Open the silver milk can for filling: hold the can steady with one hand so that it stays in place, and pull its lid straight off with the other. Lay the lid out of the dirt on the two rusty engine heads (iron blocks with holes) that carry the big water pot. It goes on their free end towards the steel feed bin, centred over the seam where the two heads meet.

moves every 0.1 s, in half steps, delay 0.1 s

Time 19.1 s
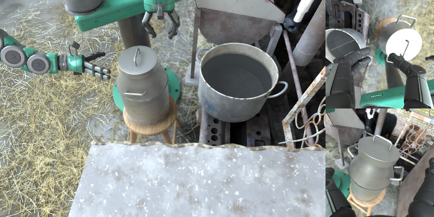C557 R436659405596524517523470407126t500399626i512602629m488602629e334595413 L487626405501600500400501501041t500530646i512472646m488472646e483517455

R494548548532532477500 L411524523500510502500
R506546538530530481500e462616565 L419532521500510500500
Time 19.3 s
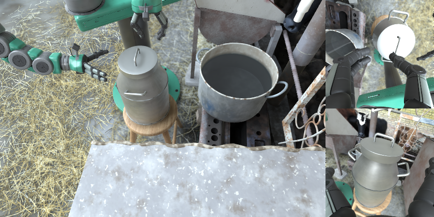C557 R435664410599513507509480403126t500399626i512602629m488602629e327609422 L477629408500600500400500506041t500530646i512471646m488471646e476518457

R520540528525526484500e483600542 L433538515500510500500
R528528517521520485500e500576522 L454538510500508502500
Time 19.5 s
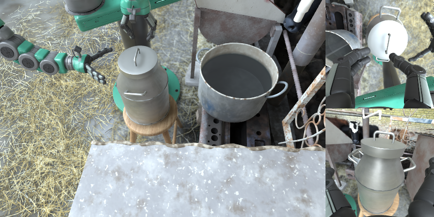C557 R436669414600506496497490401126t500399626i512602629m488602629e325621428 L469632410501600500400501509041t500530646i512471646m488471646e470520457

R527518509516514491500e506556511 L474536508502506502500
R516508501509508495500e506526503 L491524505
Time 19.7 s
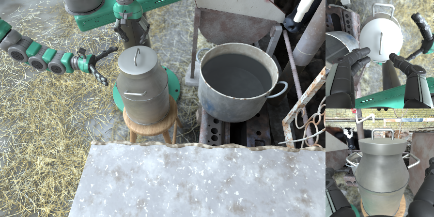C557 R439671415599501489489498401126t500399626i512602629m488602629e326627429 L465636411500600500401500512041t500530646i512471646m488471646e468523456

hold
hold
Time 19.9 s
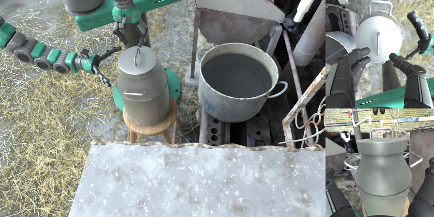C557 R441672415599499487487501401126t500399626i512602629m488602629e326629429 L464638411500600500401500513041t500530646i512471646m488471646e468523455

hold
R523506494t500502502i500497502m500497502e520506479 L503518496t500497500i500503500m500503500
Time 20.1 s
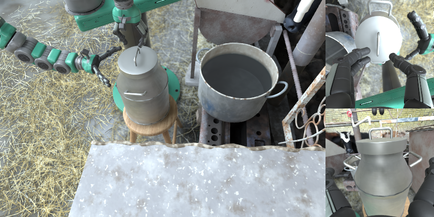C557 R441672415599500487487500401126t500399626i512602629m488602629e326628429 L464638411500600500401500513041t500530646i512471646m488471646e468523455

R547508488t500505505i500494504m500494504e541512460 L503536492t500495500i500505500m500505500
R559506488e553512450 L503546492t500495500
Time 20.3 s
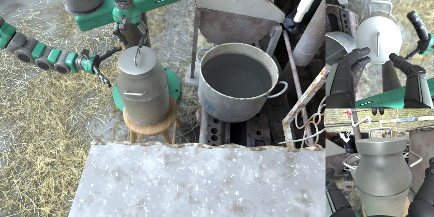C557 R444672414599500487487501401126t500399627i512601630m488601630e330630425 L464641411500600501401500513039t500529646i512472646m488472646e468526453

R561504488t500505504i500495503m500495503e554510459 L503546496498500500500t500495500i500505500m500505500
R558502492t500505505i500495503m500495503e550510468 L500542500t500497499i500501500m500501500
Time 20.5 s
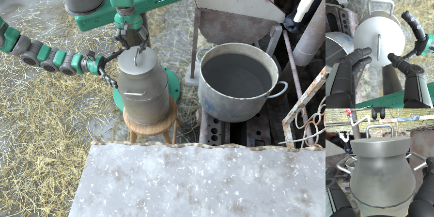C557 R449673413599500487487501401126t500402630i512598632m488598632e333630422 L465645410500600501401500513034t500526646i512475646m488475646e468527451

R548500494t500505504i500495502m500495502e543506473 L500534500t500489497i500508498m500508498
R535500496t500505504i500495503m500495503e532504477 L500524498t500498500i500501500m500501500
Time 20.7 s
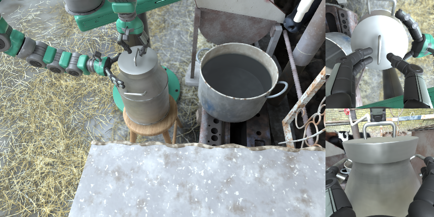C557 R456673412599500487487500401126t500406633i512594634m488594634e341632417 L465650410500600500401500513029t500523645i512477646m488477646e468531449

R523500498t500507505i500495503m500495503e523502484 L500518500t500490497i500508498m500508498
R513500498t500505504i500495504m500495504 Lt500504501i500499501m500499501
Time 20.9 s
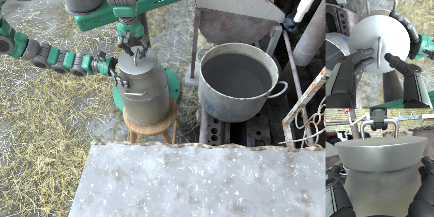C557 R460673411599500487487500401126t500409635i512591635m488591635e343632415 L465653410500600500401500513021t500519644i512480646m488480646e468533448

Rt500505504i500495504m500495504 Lt500504501
Rt500505503i500496503m500501499 L500500500t500506502
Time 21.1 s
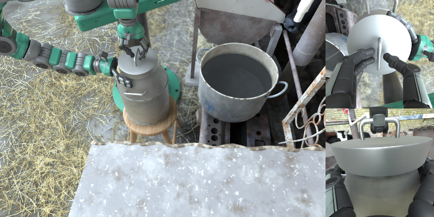C557 R461673411599500487487500401126t500412637i512589637m488589637e344632414 L465654410500600500401500513017t500516643i512482645m488482645e468533448

Rt500506504i500495504m500501499
Rt500505503i500495503
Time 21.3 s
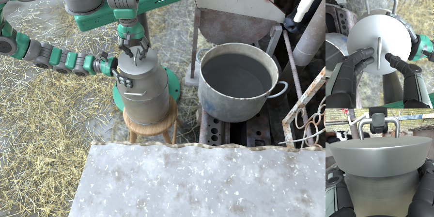C557 R461673411599500487487500401126t500415640i512586639m488589637e344632415 L465654410500600500401500513024t500521645i512480646m488480646e468533448

Rt500504503i500494504
Rt500504502i500494503
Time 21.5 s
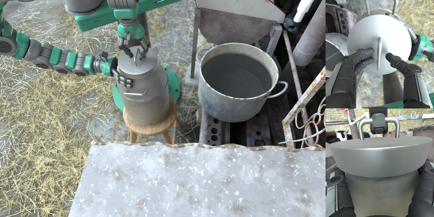C557 R461673411599500487487500401126t500418642i512583642m488590636e344632414 L465654410500600500401500513025t500522645i512480646m488480646e468533448

Rt500504502i500498501
Rt500504501i500495502m500496502 Lt500498500i500502500m500502500
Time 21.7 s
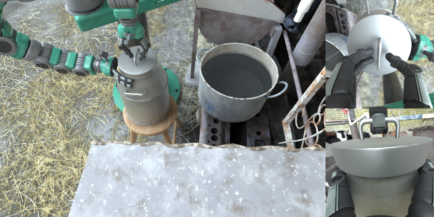C557 R461673411599500487487500401126t500421643i512581642m488590636e344632414 L465654410500600500401500513025t500522645i512480646m488480646e468533448

Rt500514505i500487505m500489506 Lt500495500i500505500m500505500
Rt500524507i500478508m500481509
Rt500526507i500475508m500481508 Lt500495500i500505500m500505500
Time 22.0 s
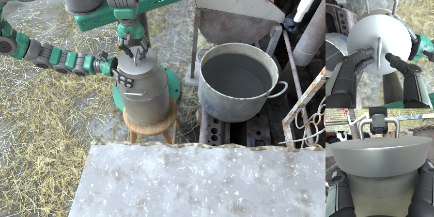C557 R461673411599500487487501401126t500424644i512580643m488587638e344632414 L465654410500600500401500513019t500519645i512482647m488482647e468533448

Lt500495500i500505500m500505500
Lt500495500i500505500m500505500
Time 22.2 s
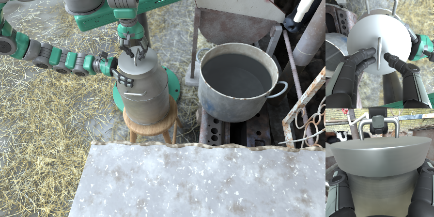C557 R460673411599500487487501401126t500425644i512579643m488585639e343632414 L465654410500600500401500513014t500516645i512485647m488485647e468533448

Rm500484507 Lt500495500i500505500m500505500
Ri500476507 Lt500495500i500505500m500505500
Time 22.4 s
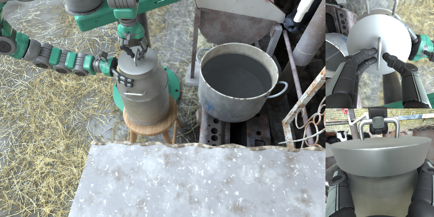C557 R460673411599500487487501401126t500425645i512579643m488585639e343632414 L465654410500600500401500513008t500513645i512488647m488488647e468533448

Lt500495500i500505500m500505500
Lt500495500i500505500m500505500
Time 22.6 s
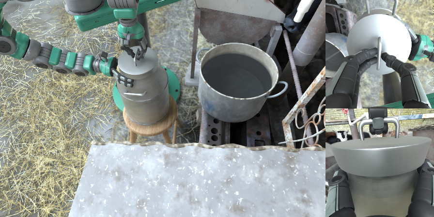C557 R460673411599500487487501401126t500425645i512579643m488586638e343632414 L465654410500600500401500513002t500510645i512491647m488491647e468533448

Lt500499500i500501500m500501500
L500494500t500493497i500506498m500506498
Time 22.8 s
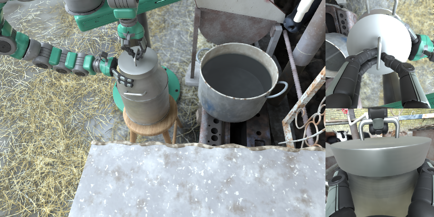C557 R460673411599500487487501401126t500425645i512579643m488586638e343632414 L465654410500600500401500513000t500507645i512493647m488493647e468533448

L500486500t500484491i500514493m500513493
Ri500474508 L500478500t500475484i500521488m500521488
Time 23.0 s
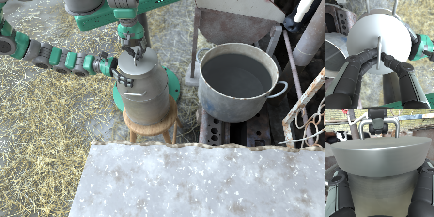C557 R460673411599500487487501401126t500425645i512579643m488586638e344632414 L465653410500600500401500513000t500506645i512493647m488493647e468532448

R502500502 L500468500t500474483i500523487m500522487
L500464500t500479486i500518490m500518490
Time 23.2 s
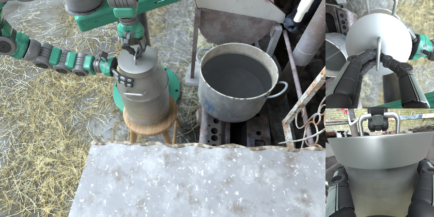C557 R461673411599500487487501401126t500425645i512579643m488586638e344632414 L465652410500600500401500513000t500502643i512497645m488497645e468531448

L500458498
L500454498
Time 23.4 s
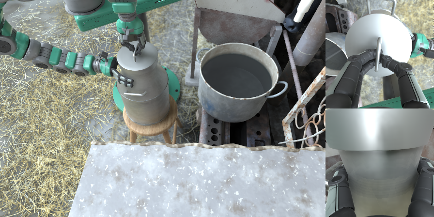C557 R460673411599500487487501401126t500426645i512579643m488586638e344632414 L465647410500600500401500513000t500500642i512498644m488498644e468528451

L500456498
L500464500
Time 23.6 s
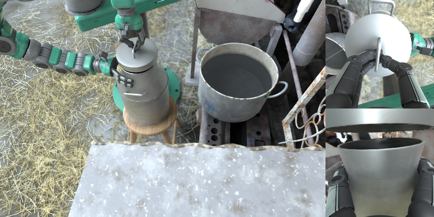C557 R460673411599500487487501401126t500426645i512579643m488586638e343632415 L465642410500600500401500513000t500500642i512498644m488498644e469525453

L500472500
hold
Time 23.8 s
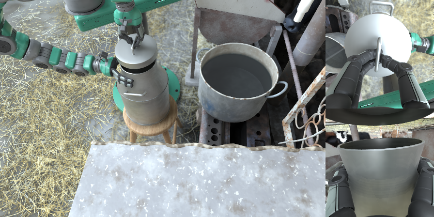C557 R460673411599500487487501401126t500426645i512580643m488586638e343632415 L465638410500600500401500513000t500500642i512498644m488498644e469523455

R502500502498498500500 L500496502
Rt500522506i500472508
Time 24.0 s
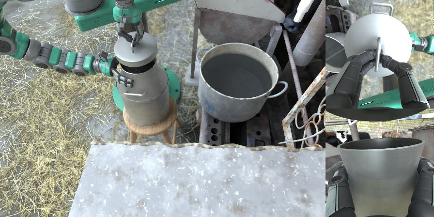C557 R460673411599500487487501401126t500426645i512580643m488586638e344632414 L465637410500600500401500513000t500500642i512498644m488498644e469523455

hold
Rt500516505i500479507m500488506 L502500498
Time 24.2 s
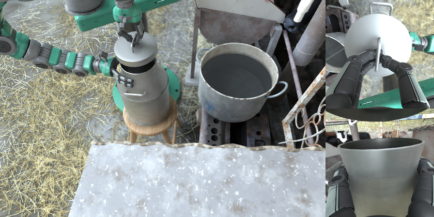C557 R461673411599500487487500401126t500426645i512579643m488586638e344631414 L465637410500600500401500513000t500500642i512498644m488498644e469523455

Rt500505502i500493503m500496502 L519498493
Rt500499500i500501500m500501500 L541496487
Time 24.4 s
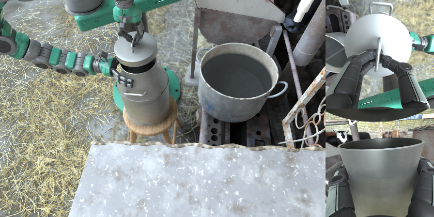C557 R460673411599500487487500401126t500426645i512580643m488586638e344631414 L465637410500600500401500513000t500500642i512498644m488498644e470523454

Rt500499499i500501499m500501499 L562496480
Rt500498498i500501499m500501499 L580498473
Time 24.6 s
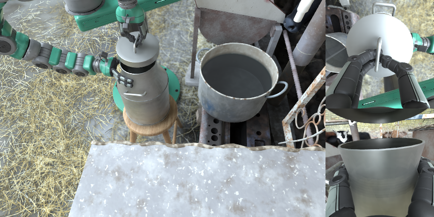C557 R460673411599500487487500401126t500425645i512582642m488588637e344632414 L471637408500600500401500513000t500500642i512498644m488498644e475523452

Rt500497498i500500499m500501499 L593500467
R500500502t500492495i500504497m500505497 L600504462
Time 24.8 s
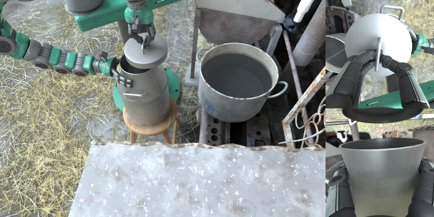C557 R461673411599500487487500401126t500424644i512584641m488590636e344632414 L480637405500600500401500513000t500500642i512498644m488498644e482523449

R485500504t500483489i500511492m500513492 L601508459
R467498504t500479485i500519487m500514491 L601514457
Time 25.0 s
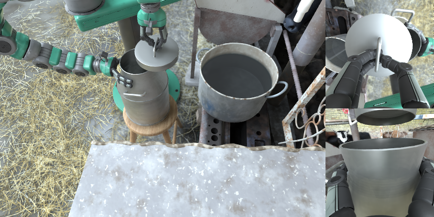C557 R460673411599500487487500401126t500420641i512586639m488593634e343632415 L491638401499600500401499513000t500500642i512498644m488498644e491524445

R448496507t500482487i500516490m500508495 L601522457
R434494509t500489491i500509494 L599530458
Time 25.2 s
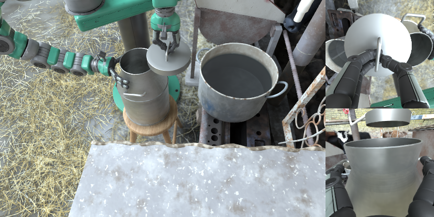C557 R456673412599500487487500401126t500406632i512598632m488602629e338630416 L501639396499600500401499513000t500500642i512498644m488498644e499527441

R421494509 L595536457
R417494510m500499501 L591542455
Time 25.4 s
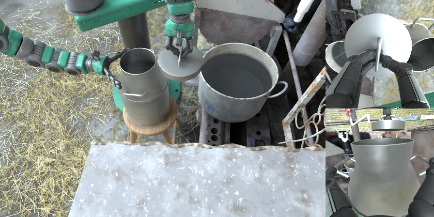C557 R448672413599500487487500401126t500399627i512603628m488603628e331628419 L512643392499600501401499513000t500500642i512498644m488498644e507531436

R421494509 L586554458
R432496508 L584560462
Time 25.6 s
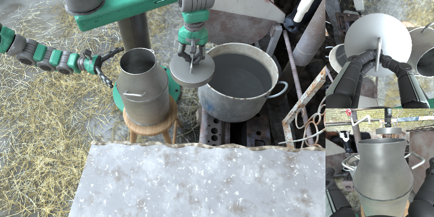C557 R439671414599500487487500401126t500399626i512602629m488603628e325625422 L522648387499600501401499513000t500500642i512498644m488498644e515537431

R446498507 L577568463
R461496505 L573576466
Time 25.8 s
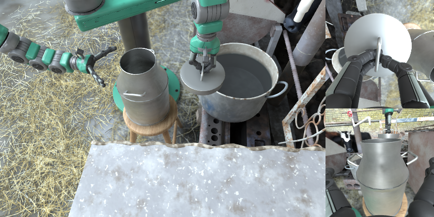C557 R432671415599500487487500401126t500398626i512602629m488602629e321623423 L531655383499600501401499513000t500500642i512498644m488498644e522544426

R479496503 L566582469
L562586470
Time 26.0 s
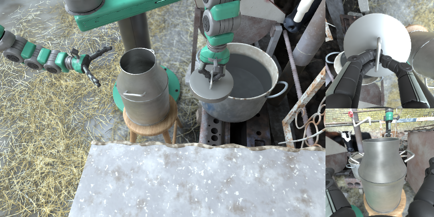C557 R429671415599500487487500401126t500398626i512602629m488602629e319621424 L538664380499600501401499513000t500500642i512498644m488498644e528552422

R500500500 L555592475
L548598480
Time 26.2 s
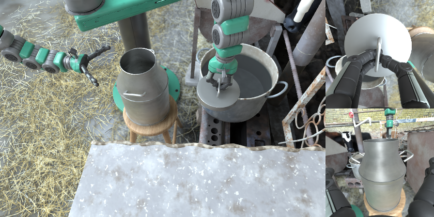C557 R428670415599500487487500401126t500398626i512602629m488602629e319621424 L544670377500600501401499513000t500500642i512498644m488498644e531556420

L542600483
L539602484
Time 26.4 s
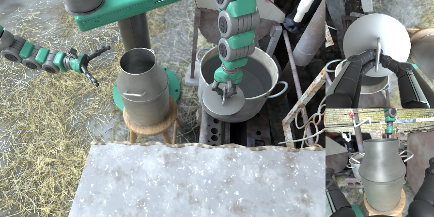C557 R428670415599500487487500401126t500398626i512602629m488602629e319622424 L550684375499600501401499513000t500500642i512498644m488498644e538570415

L534604490
L530606491
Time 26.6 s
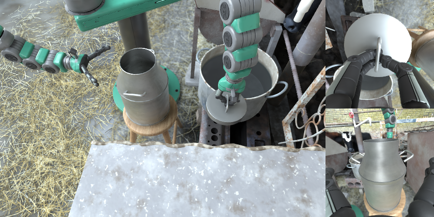C557 R428670415599500487487500401126t500398626i512602629m488602629e319622424 L555695374499600501401499513000t500500642i512498644m488498644e542580413

L523608494
L521606497
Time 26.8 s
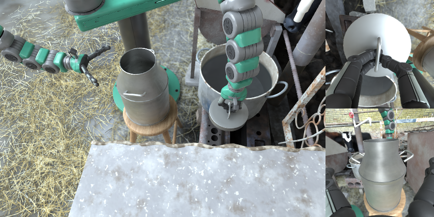C557 R429670415599500487487500401126t500398626i512602629m488602629e319622424 L558706373500600501401500513000t500500642i512498644m488498644e545591411

L518610503
L516608503
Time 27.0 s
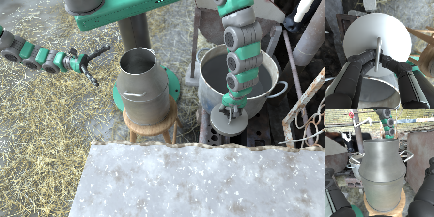C557 R428670415599500487487500401126t500398626i512602629m488602629e319622424 L561718373500600501401499513000t500500642i512498644m488498644e547601410

L511610506
L509610508
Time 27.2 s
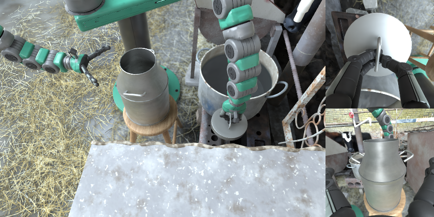C557 R428670415599500487487500401126t500398626i512602629m488602629e319622424 L563729374500600501401500513000t500500642i512498644m488498644e549612409

L508610510
L506608511
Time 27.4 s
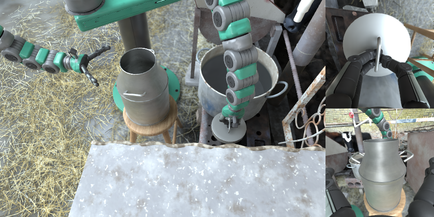C557 R428670415599500487487500401126t500398626i512602629m488602629e319622424 L564741375500600501401500513000t500500642i512498644m488498644e550624409

L504600515
L502590513
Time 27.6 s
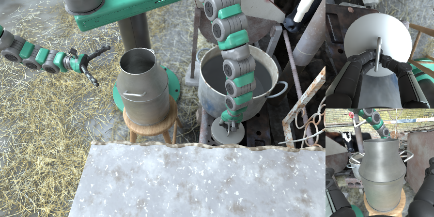C557 R428670415599500487487500401126t500398626i512602629m488602629e319622424 L565753377500600501401500513000t500500642i512498644m488498644e550634411

L500576510
L498566510
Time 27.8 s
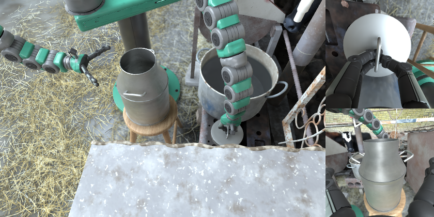C557 R429670415599500487487500401126t500398626i512602629m488602629e319622424 L565762378500600501401500513000t500500642i512498644m488498644e550643412

L499548504
L497538506
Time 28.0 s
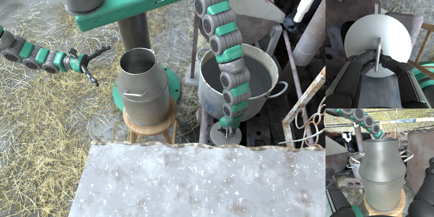C557 R428670415599500487487500401126t500398626i512602629m488602629e319622424 L566768379500600500401500513000t500500642i512498644m488498644e550649413

L498522500
L500512498
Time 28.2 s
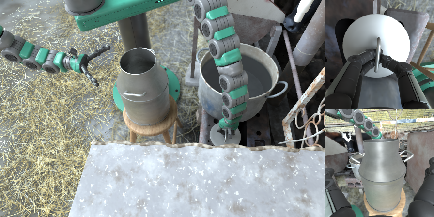C557 R428670415599500487487500401126t500398626i512602629m488602629e319622424 L565772379500600500401500513000t500500642i512498644m488498644e550652414

L500506500
hold
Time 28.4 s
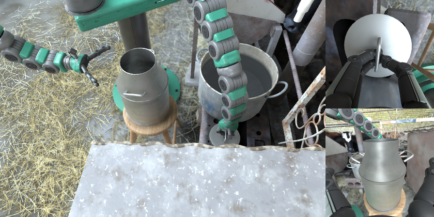C557 R428670415599500487487500401126t500398626i512602629m488602629e319622424 L566773379500600500401500513000t500500642i512498644m488498644e550653414

hold
hold
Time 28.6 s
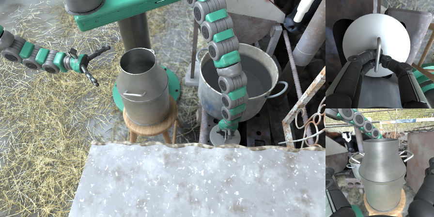C557 R428670415599500487487500401126t500398626i512602629m488602629e319622424 L566773379500600500401500513000t500500642i512498644m488498644e550653414

L500500500t500493496i500507497m500507497
Lt500505503i500497502m500497502
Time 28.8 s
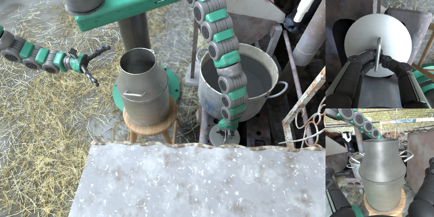C557 R428670415599500487487500401126t500398626i512602629m488602629e319622424 L565773379500600500401500513000t500500642i512498644m488498644e550653414

Lt500512503i500491502m500491502
Lt500516502i500486501m500486501
